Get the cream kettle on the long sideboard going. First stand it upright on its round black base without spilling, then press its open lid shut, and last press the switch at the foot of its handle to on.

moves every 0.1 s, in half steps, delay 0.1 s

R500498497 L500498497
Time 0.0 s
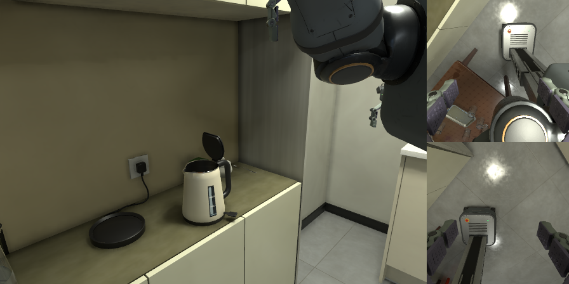C518 R664570502500600500600500498106e663537424 L545496387500600500600500497106e511459315

hold
L497500502501502502500
L491502509500504503500
L483506517499508506500
L473510528500512507500
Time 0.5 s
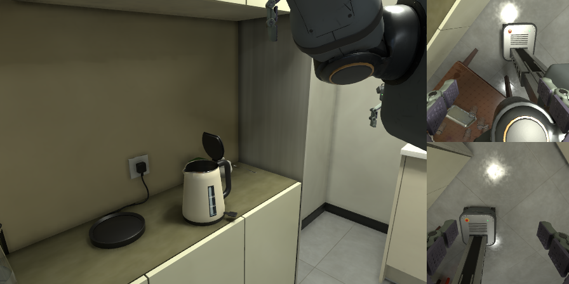C518 R664570502500600500600500498106e663536424 L544496387500600500600500497106e510459316

L465516541501516509500
L462522554502518510500
L459528567502520510500
L462536578505522511500
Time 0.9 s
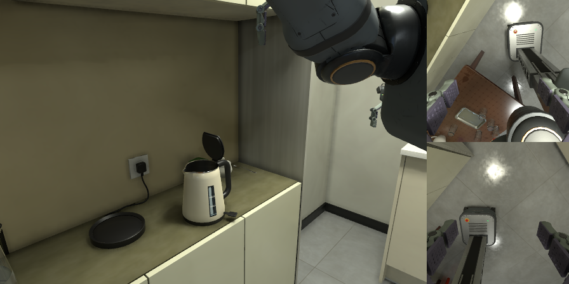C518 R664570502500600500600500498106e663536424 L539499394495600500599505489106e500460326

L464544588507524507500
L470554597511522505500
L477566604513520501500
L485578608514516500500
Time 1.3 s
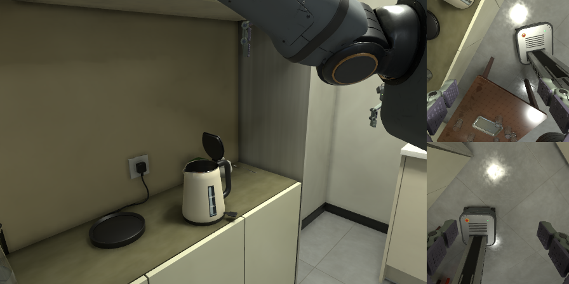C518 R664570502500600500600500498106e663537424 L533505408492600504597509476106e488467344

L494586607515514494500e459608612
L505594601516510491500e468626605
L515600595516504489500e479646595
L518604585515498487500e495648579
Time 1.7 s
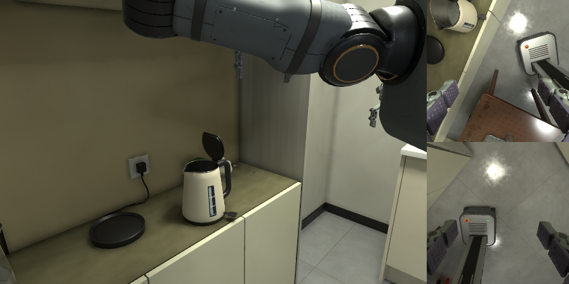C518 R664570502500600500600500498106e663537424 L531519426495599511595508469106e480484363

L523604574515494487500e508650560
L524604562512490486500e518648543
L526600548511488488500e526642530
L525592536508486487500
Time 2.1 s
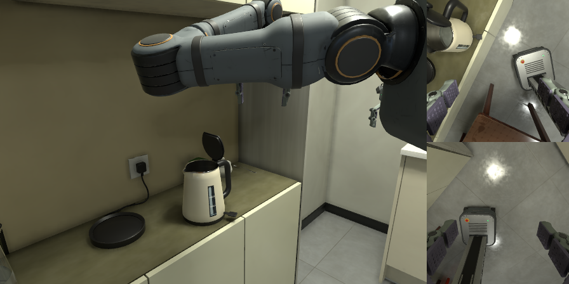C518 R664570502500600500600500498106e663537424 L534536440503598518596502471106e480508374

L524582527506486488500
L520572518505486489500
L517560510504486492500
L512546504501488494500
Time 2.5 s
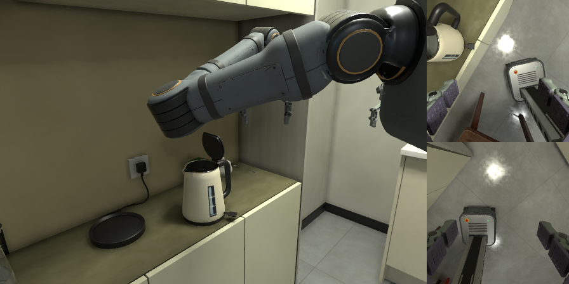C518 R664570502500600500600500498106e663537424 L538549445508597521597497477106e485527376

L510530500
hold
hold
hold
